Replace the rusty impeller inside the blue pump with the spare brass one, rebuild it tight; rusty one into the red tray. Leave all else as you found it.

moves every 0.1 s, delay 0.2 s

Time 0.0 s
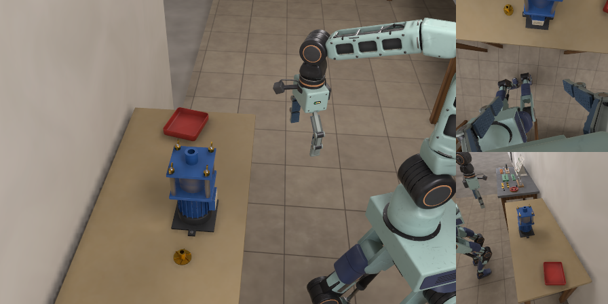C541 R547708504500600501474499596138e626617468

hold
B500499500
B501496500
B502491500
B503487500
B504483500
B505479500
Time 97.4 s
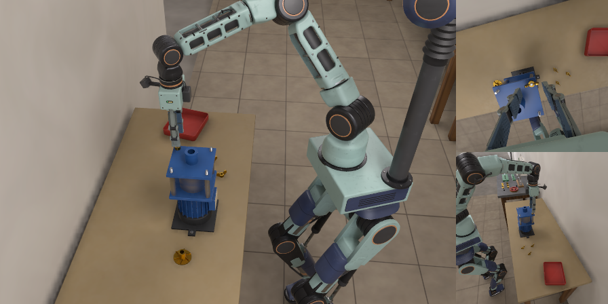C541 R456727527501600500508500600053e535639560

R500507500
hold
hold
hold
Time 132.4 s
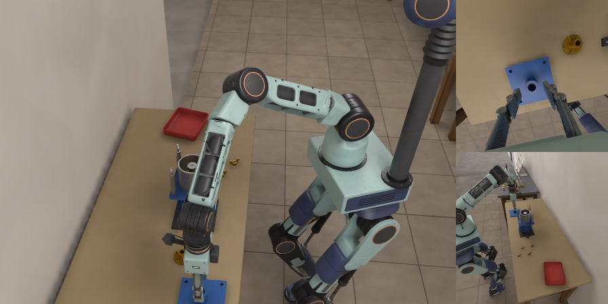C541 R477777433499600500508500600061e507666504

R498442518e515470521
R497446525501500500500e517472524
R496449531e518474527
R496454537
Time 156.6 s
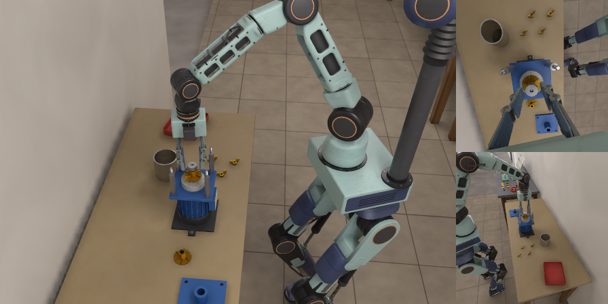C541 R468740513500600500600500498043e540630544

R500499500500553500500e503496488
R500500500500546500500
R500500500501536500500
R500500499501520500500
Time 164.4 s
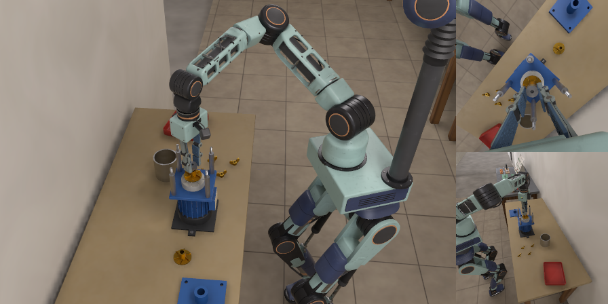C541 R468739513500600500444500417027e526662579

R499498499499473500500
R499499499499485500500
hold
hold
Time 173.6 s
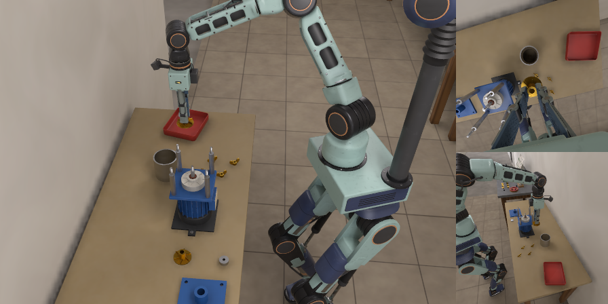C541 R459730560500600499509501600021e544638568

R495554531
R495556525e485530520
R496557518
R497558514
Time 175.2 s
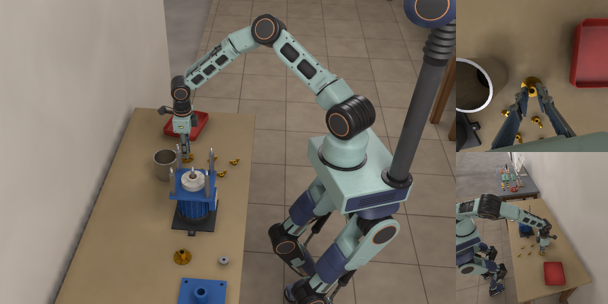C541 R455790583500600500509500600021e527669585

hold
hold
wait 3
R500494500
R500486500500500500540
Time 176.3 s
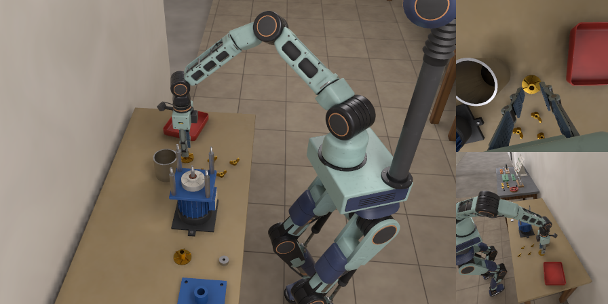C541 R455784584500600500509500600046e529665584

R501440495e516473490
R502441489e515473487
R503442482e515473483
R504445474e514474481
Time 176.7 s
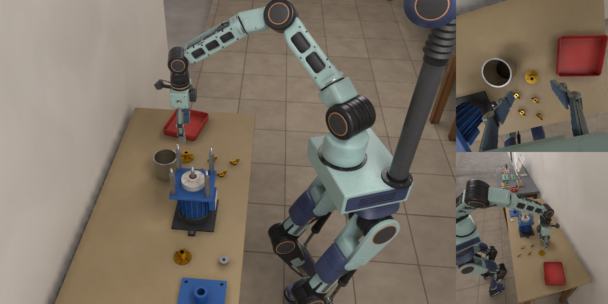C541 R455760583500600500509500600092e536654581

R505451466
R507455460
R508461453
R509468449
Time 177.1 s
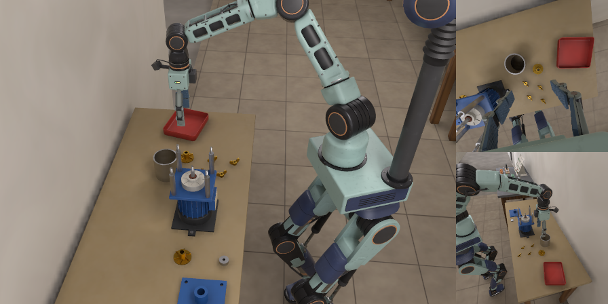C541 R457736572500600500509500600092e542642573

R510475445e508484477
R509481443e506488479
R510489442e503490479
R510496441e501492480
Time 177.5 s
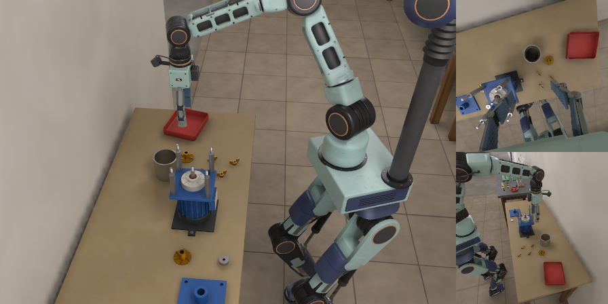C541 R461721550500600501509500600092e547633561

R510505444e497495482
R509514450499500500500e493498486
R506523462e490502492
R503531477e488506498
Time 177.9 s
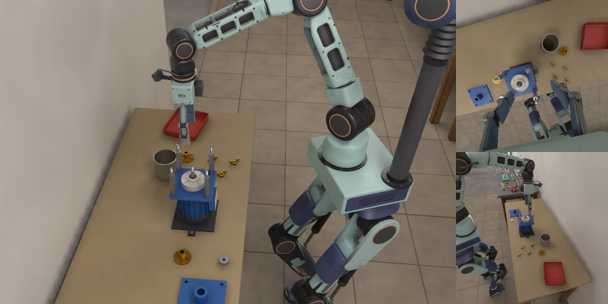C541 R466720521500600501509499600092e546629550

R501538491e486509503
R501541498e485510505
R500542500e484512506
R500542501e483513505
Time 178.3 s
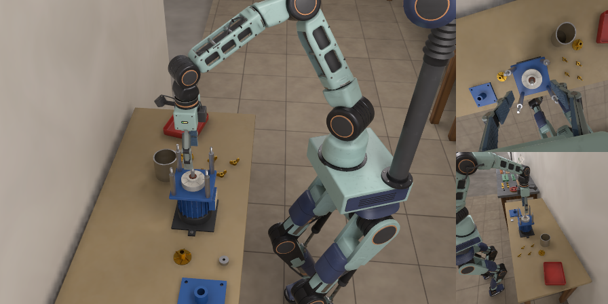C541 R468732513500600500509500600092e541631550

R500536501e485511503
R501529500e488509502
R500520500e491507501
R500513500500500501466e495505501
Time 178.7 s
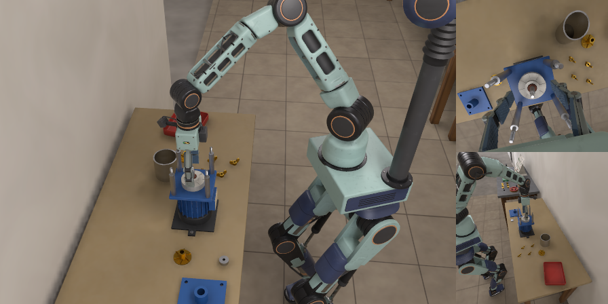C541 R468750513501600500509500600092e534637552

R500506500
R500501500500500500500
hold
hold
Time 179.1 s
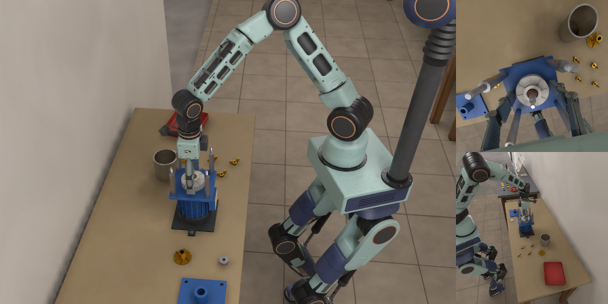C541 R468756513500600500509500600080e531639552

hold
hold
hold
R500493500
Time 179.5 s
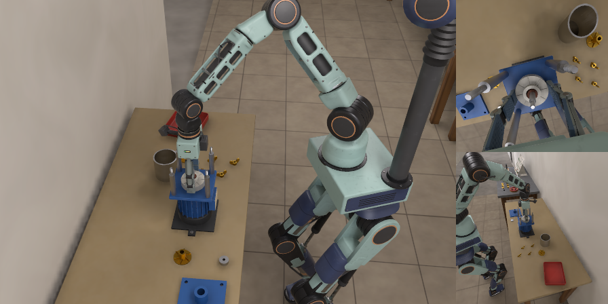C541 R468756513500600500509500600073e531639552

R500485500
R500473500
R500463501
R501456500
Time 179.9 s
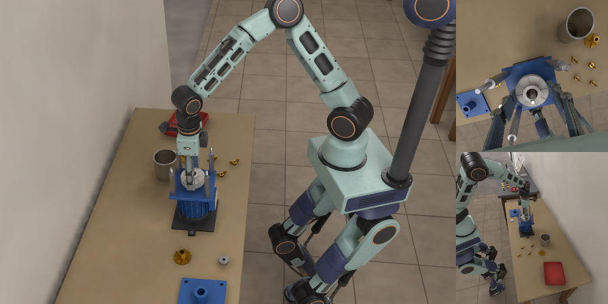C541 R468751513500600500509500600073e533638552

R500453500e518487497
R500453501e517489497
R502457506e517490497
R506466518e521490500
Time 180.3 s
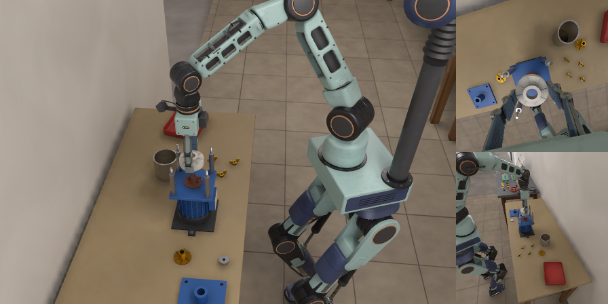C541 R468732513500600500509500600073e541631550

R511476532e525489503
R516489547e529490506
R520500555e528492507
R521510558e525494508
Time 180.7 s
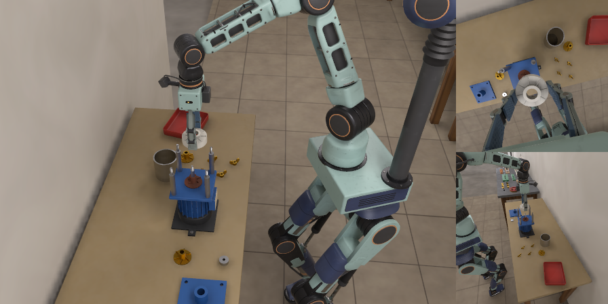C541 R472718526499600500508500600073e554625551

R520516557e519497509
R519521555e514500512
R519524555e511503515
R519528553
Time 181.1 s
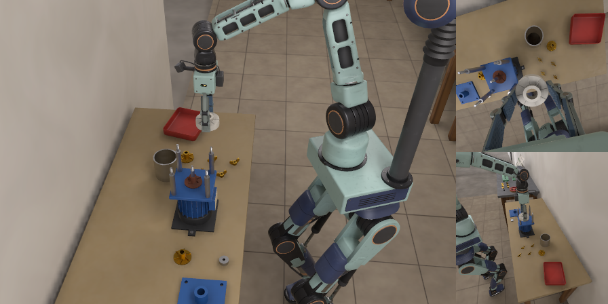C541 R480723548500600499508501600073e562624554

R518531551
R517534548
R516536547
R516540545e500517532
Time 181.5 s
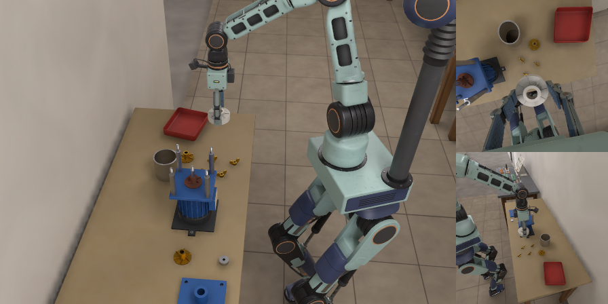C541 R488736571500600500508500600073e566626562

R514542541
R513547538
R512550535
R510552528
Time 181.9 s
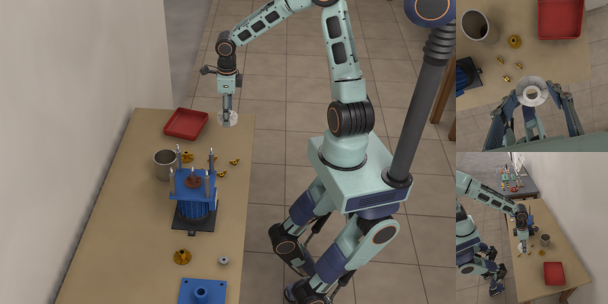C541 R495755591500600500508500600073e566633575

R508554523e488530528
R504549515
R502543509
R501534505
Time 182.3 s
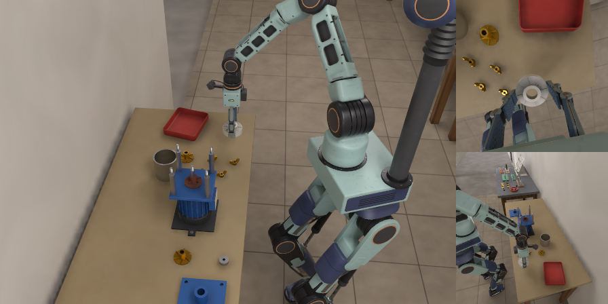C541 R499781603500600499509501600073e560648591

R500526502500500500500
R500517500
R500511500
R500505500
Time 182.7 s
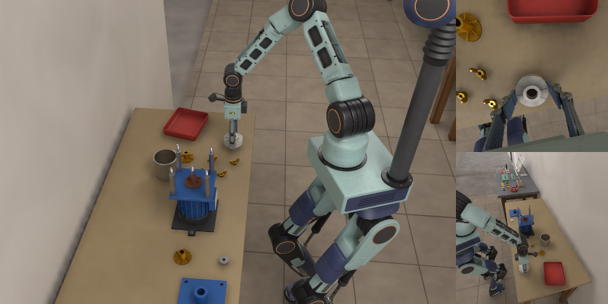C541 R499793604500600500509500600073e555656594

hold
hold
R500501500500500500519
hold
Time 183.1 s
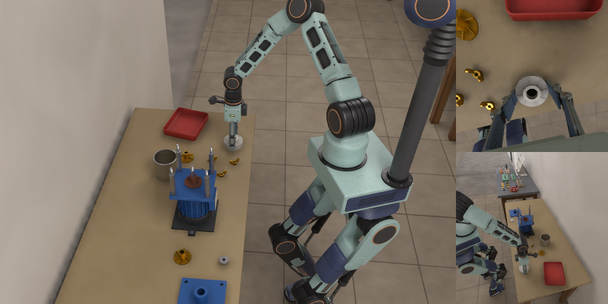C541 R499794604500600500509500600073e555656594

hold
R500500499
hold
R500500500
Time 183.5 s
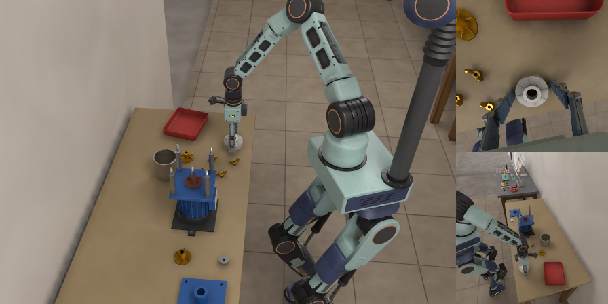C541 R499794604500600500509500600092e554656594

hold
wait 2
R500494500
R500486500
R500473499e513486494
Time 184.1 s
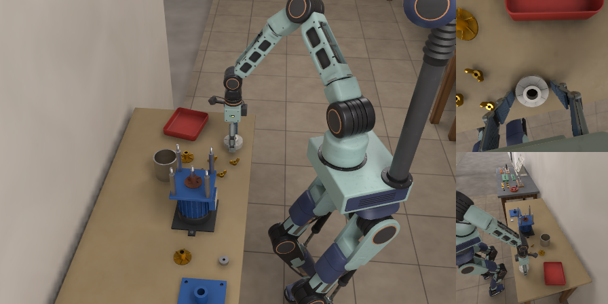C541 R499794604500600500509500600092e554656594

R499462498500500500460
R498451493500500500460
R495445486499500500460
R492445479499500499460e514472476
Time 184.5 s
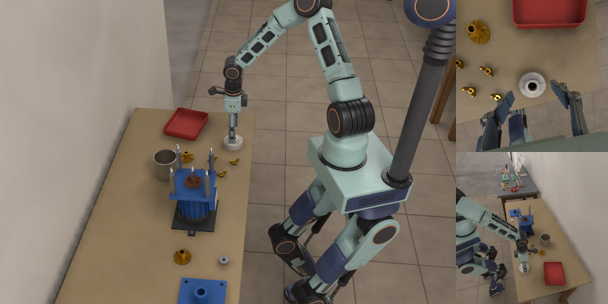C541 R499777603499600501509500600086e561646589

R491448474500500499463e511475474
R488450468
R487455463
R485458459
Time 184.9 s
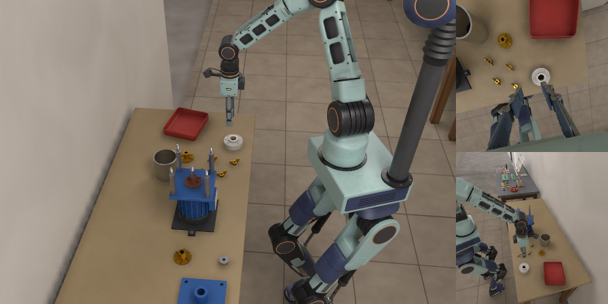C541 R496756594500600501509499600040e566637580

R485460456
R483462454e500487475
R483467453
R482470450
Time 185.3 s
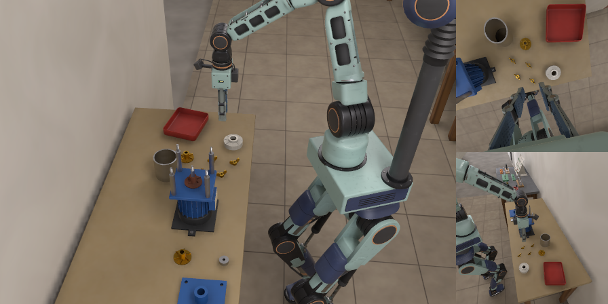C541 R489738576500600501508499600038e567628565

R482472448
R482475448
R480478446e487500490
R480483445e483503494
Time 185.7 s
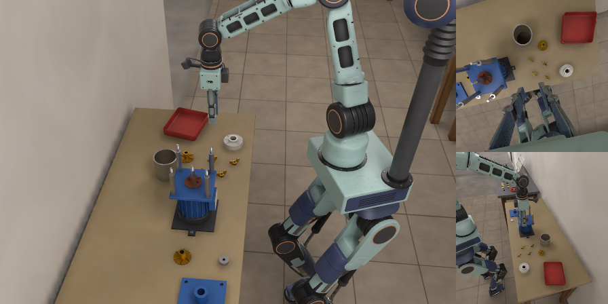C541 R482725553500600501508499600038e565624555

R480488444e478505494
R481496445e474507494
R482504449e472509495
R485515460e474510496
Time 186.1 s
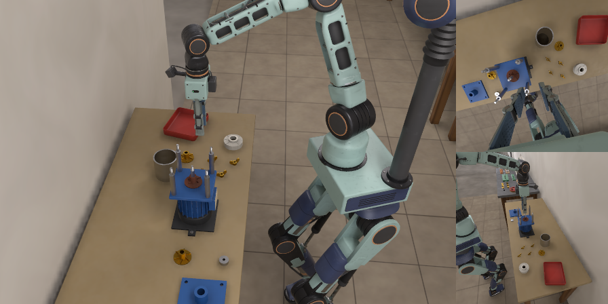C541 R473718529501600500508500600038e557625551

R489524471500500501500e477510498
R495534486e482510502
R499540496499500501500e485510505
R500542500e486510506
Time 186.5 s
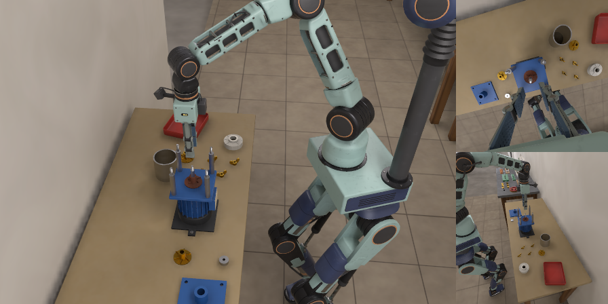C541 R468728513501600501509499600038e542630549

R500540500e485511505
R501535501e487510504
R501529501e489509503
R500519500
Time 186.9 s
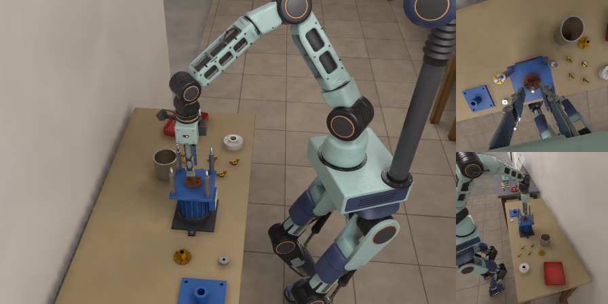C541 R468744512500600500509500600038e537634551

R500512500500500500471
R500506500
hold
hold
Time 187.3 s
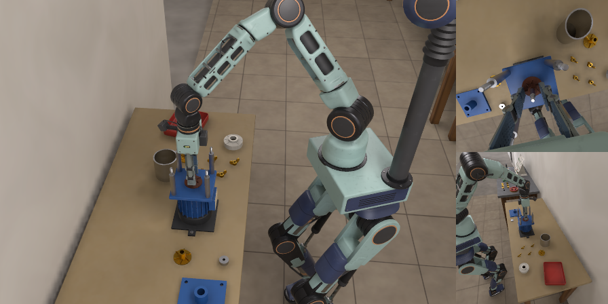C541 R468752512500600500509500600038e533637552

hold
hold
hold
hold
hold
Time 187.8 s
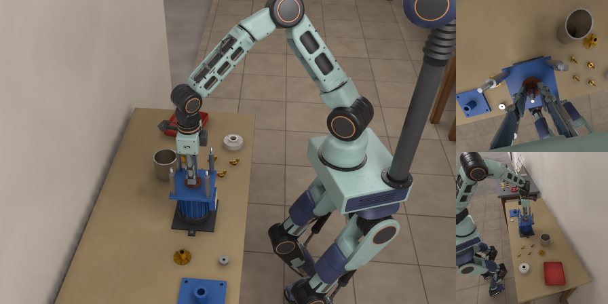C541 R468752513500600500509500600022e533637552

hold
hold
hold
R500493499
R500485499
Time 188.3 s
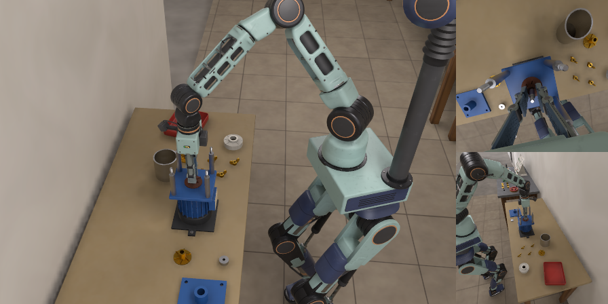C541 R468752513500600500509500600021e533637552

R500470499
R500457500
R500445500e520485496
R500442500
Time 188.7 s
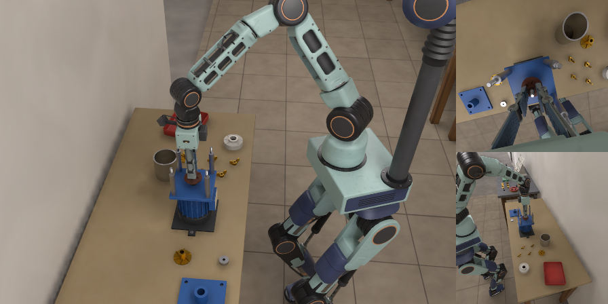C541 R468745513501600500509500600021e536635551

R500448502
R499464507
R498474521
R497481535e510499510
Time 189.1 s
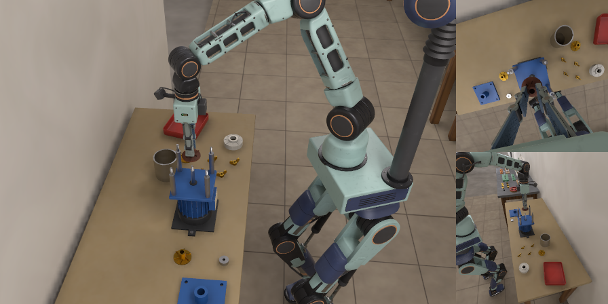C541 R468722513499600500508500600021e545629549

R496493549e508502517
R494503558e505505520
R493511560e502507522
R494515561e499510523
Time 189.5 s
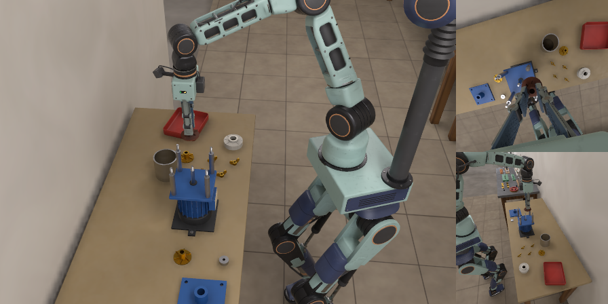C541 R466716533500600499509501600021e549629555

R494519559e498512524
R494521558e496514525
R494523555e495516525
R494525556
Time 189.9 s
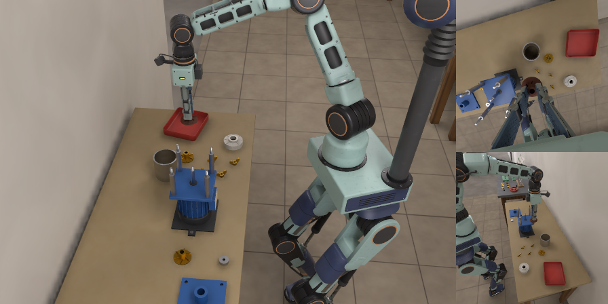C541 R463723557500600499509501600021e549633563

R494527556
R495529555
R494530553
R494531552e491528525
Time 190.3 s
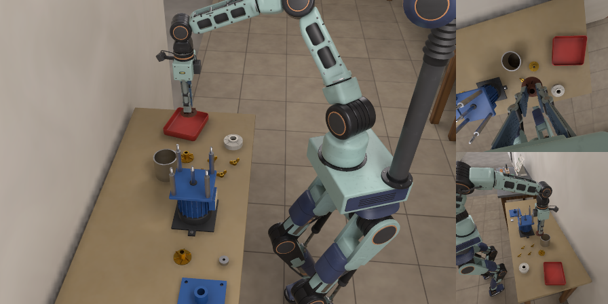C541 R460734581501600500509500600021e546641574

R494532551e491531525
R494535551
R494537548
R494540545
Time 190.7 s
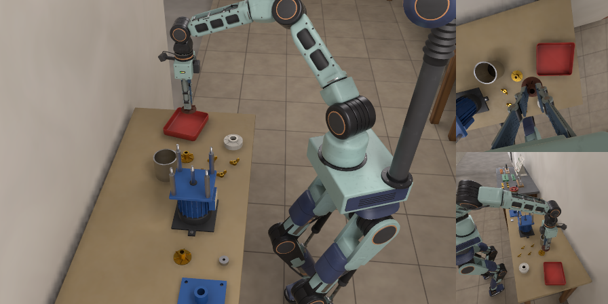C541 R458749604501600499509501600021e541654585

R495540539
R496539531
R497535521
R497529511
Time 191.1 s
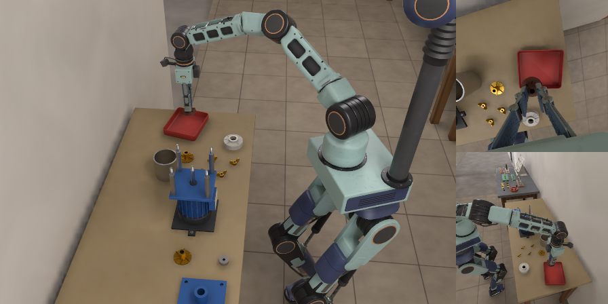C541 R456766623501600499509500600021e536670592

R498519504e497515505
R499512501
R500505500
R500501499
